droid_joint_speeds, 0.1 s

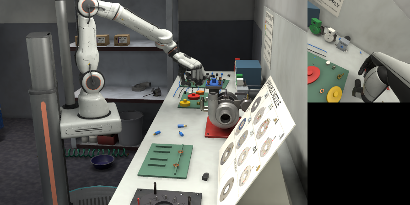R joints -6 -5 127 -56 38 61, 574 -21 940, 5 -3 -100, 85 -52 6, 6, tips 25 47 154, 25 88 157, 9 62 105, -14 57 94, -31 55 84. Torso joints 427. Base. Camera 27 -1835 1450, 17 94 -30, 98 -19 -3

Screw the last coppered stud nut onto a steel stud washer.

[-0.70, 0.45, -0.04, -0.65, 0.81, 1.44, 0.95, 0.000, 0.000, 0.000, 0.000, 0.000, 0.000, 0.000, 0.000, 0.000, 0.000, 0.000, 0.000, 0.000, 0.000, 0.000, 0.000, 0.000, 0.000, 0.00]
